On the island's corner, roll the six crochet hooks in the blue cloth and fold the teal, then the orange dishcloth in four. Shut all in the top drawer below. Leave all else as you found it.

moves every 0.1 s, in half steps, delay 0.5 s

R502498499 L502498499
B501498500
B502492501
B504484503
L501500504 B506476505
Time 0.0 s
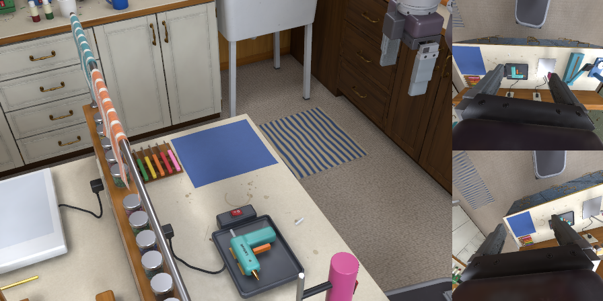C540 R566609529500600500523500403094e622516509 L570623443500600501523501403094e621522425

B508468506
B509461506
B511454507
B512449509
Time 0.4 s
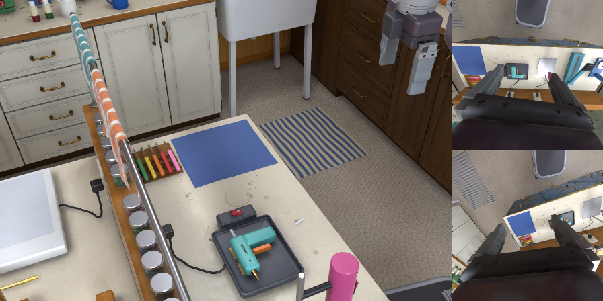C540 R565608530500600500523500403094e621516511 L570623444500600501523501403094e620522426

R501500502 B514445510
B515441510
B516437510
B516435511
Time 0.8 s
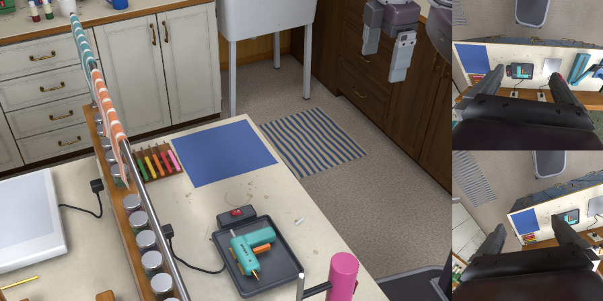C540 R557609543500600500525500403094e614516522 L563623456500600501525501403094e615522437

B516435511
B516435511
B516436511
L503498495 B515437511
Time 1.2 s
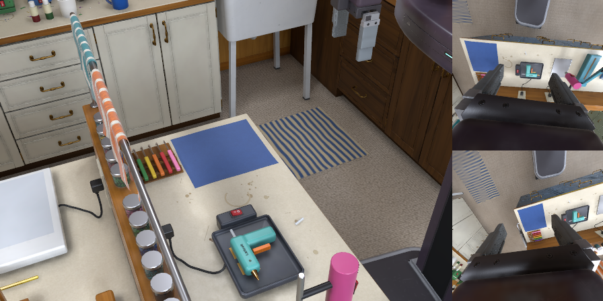C540 R543609562500600500528500404094e601516542 L552623476500600501528501404094e605522458

B514442510
B514445510
B513450509
B511456507
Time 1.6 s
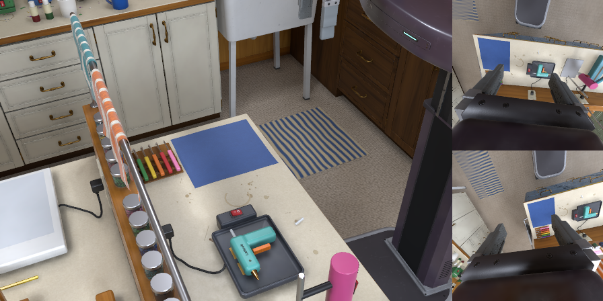C540 R524609588500600499531499405094e581516572 L536623502500600501531501405094e588522488

B509462506
B507468506
B506477504
B504485502
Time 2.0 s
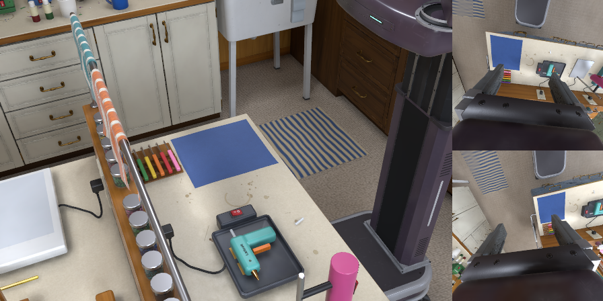C540 R509609606500600499534499406094e567516592 L523623520500600500534500406094e576522508

B502492501
hold
hold
hold
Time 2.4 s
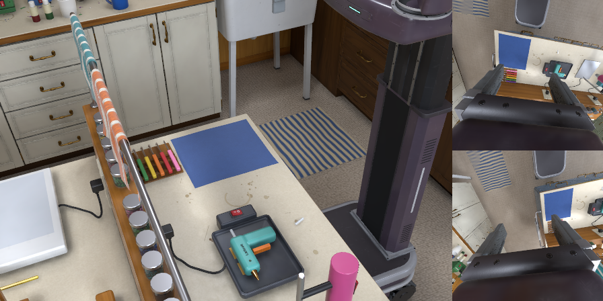C540 R500609616500600499536499407094e558516603 L515623531500600500536500407094e569522519

hold
hold
L501500502
R502506499e500508500 L502506499e500508500
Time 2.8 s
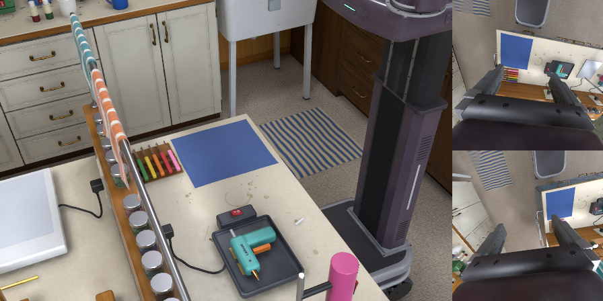C540 R499609617500600500536500407094e557516605 L515623532500600501536501407094e568522521

R505516496e500520500 L503518497e500520500
R505528496e502532499 L505530496e502532499
R503538497e500540500 L503538497e500540500
R502548499e496544501 L502548499e496544501
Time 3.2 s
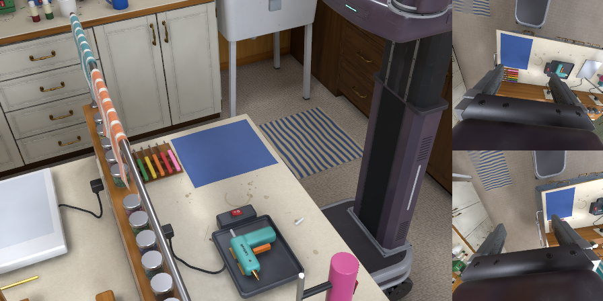C540 R499609617500600499536499407094e557516605 L515623532500600501536501407094e567522521

R502550499e496544501 L502552499e494546502
R502548499e497544500 L502548499e497544500
R503544500e500542500 L502542499e500544500
R504540499e500542500 L504540499e500542500
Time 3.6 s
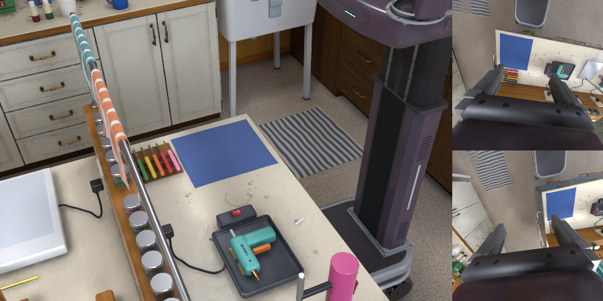C540 R499615617500600500536500407094e557522605 L515629532500600501536501407094e567529521

R504540499e500542500 L504542499e500542500
R502536499e502542499 L503538500e502542499
R502536499e502542499 L502536499e502542499
R502540499e502542499 L502540499e500542500
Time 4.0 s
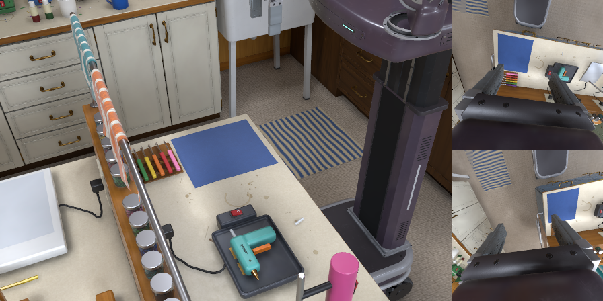C540 R499626617500600500536500407094e556531605 L514640532500600501536501407094e566538521

R503540497e500542500 L503540497e500542500
R503540497e500542500 L502542499e500542500
R504542499e500542500 L502542499e500542500
R503540500e500542500 L503540500e500540500
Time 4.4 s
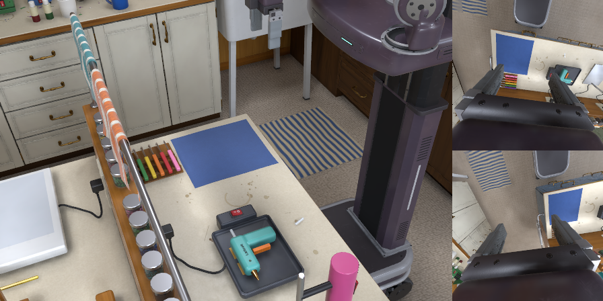C540 R499634617500600500536500407094e556538605 L515648532500600501536501407094e566545521

R502538499e500542500 L504538499e502540499
R502536499e502542499 L502538499e502542499
R502532499e504542499 L502532499e504540499
R502522499e506534498 L502522499e507532499
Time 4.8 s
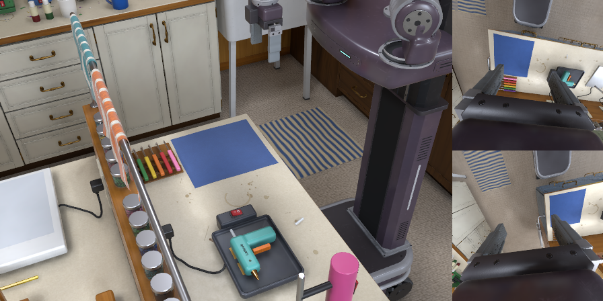C540 R499644617500600500536500407094e556550605 L514658532500600501536501407094e566557521

Re504516499
R504502499
R504500499
hold
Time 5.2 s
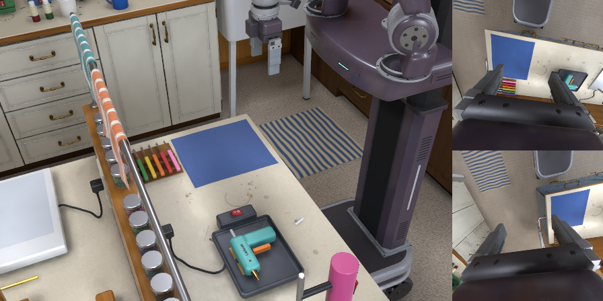C540 R499652617500600500536500407094e556559605 L515667532500600501536501407094e567565521

hold
R489520473500488500494 L502510486500512500496
R474540449500474500489 L502522473500524500492
R467548437500470500500 L498526468500530500500
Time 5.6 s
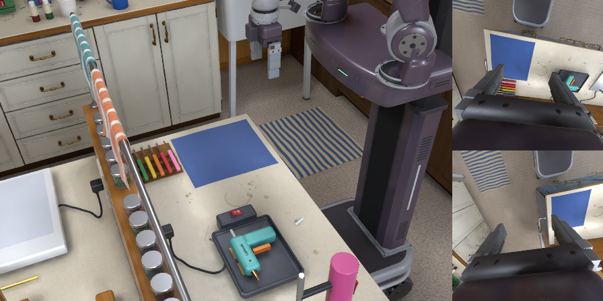C540 R499654617500600500536500407094e557561605 L515668532500600501536501407094e568567521

R467548434500470500494 L498526468500530500496
R470548437498470501500 L499524470500530500500
R471548439498468501494 L501522469500530500497
R471548436498468501500 L501524469500528500500
R471548436500470503495 L499524470500528500496
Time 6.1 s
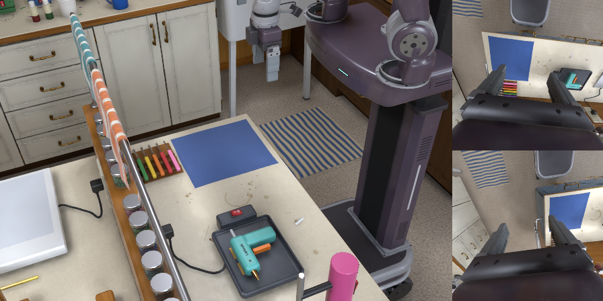C540 R497658612500600500544500410083e552561605 L515670529500600501528501404086e566568520

R470548437500470503500 L500524472500530500500
R468546438498470501494 L501522469498530501496
R470548437498468501500 L501522469498528501500
R471548439498468501495 L500524472500528500496
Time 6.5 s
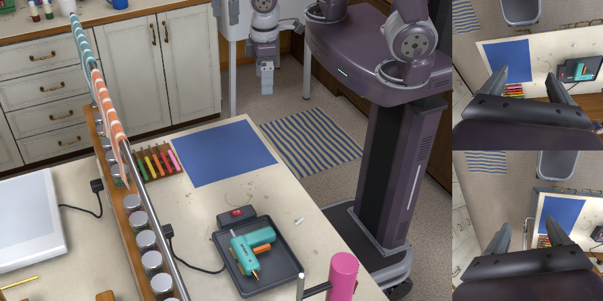C540 R489670597501600500565500424071e537566600 L514676522500600501502501400079e562570517

R471548439498470501500 L500524472500530500500
R470548437497470503494 L499524470500530503496
R470546437498470501500 L502524470500528500500
R470548437498468501494 L502524470500528500496
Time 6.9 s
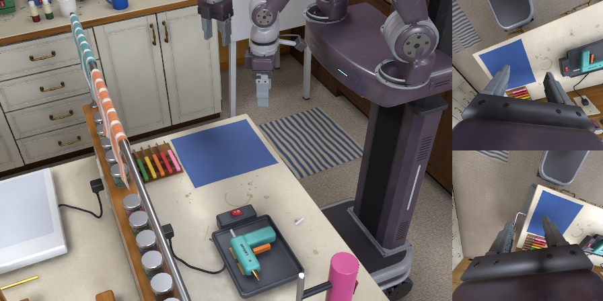C540 R482680584501600501580500441060e525572593 L513682515500600500480500402071e558573514

R468548438498468501500 L499522470500528500500
R470548440498470501495 L499522470498530501496
R471548439498470501500 L500522472498530501500
R470548437498468501494 L500524472500530500497
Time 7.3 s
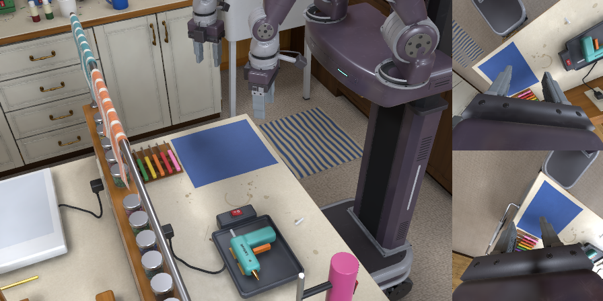C540 R476690572501600500591500458049e517579587 L512687510500600501462501408063e555575512

R470546440498470501500 L499524470500528500500
R468546438498470501494 L499524470500528500496
R468548438500470503500 L499524473498528501500
R470548440500470503495 L499522473498530501496
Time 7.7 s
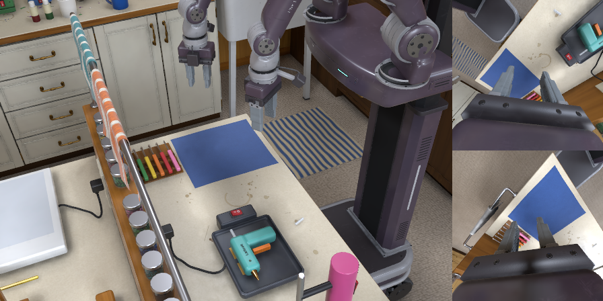C540 R468701558501600500598499482038e507593576 L512693502500600501440500420055e551579507

R471548439497468503500 L500522472500530500500
R470546440497468503494 L500524472500528500496
R468548438498470501500 L500524472498528501500
R471544444498472501500 L499522473498528501500
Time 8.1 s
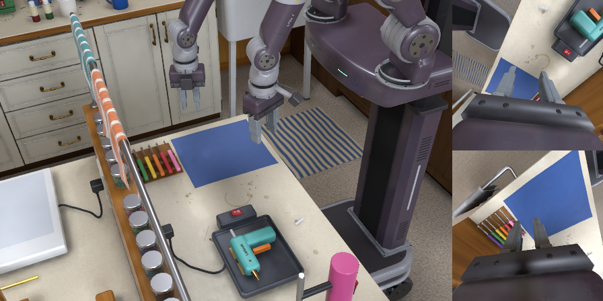C540 R462710546501600501600499502026e503603569 L511698497501600501426501433048e548582504

R482526465498482501500 L499512483500518500500
R496508488
hold
hold
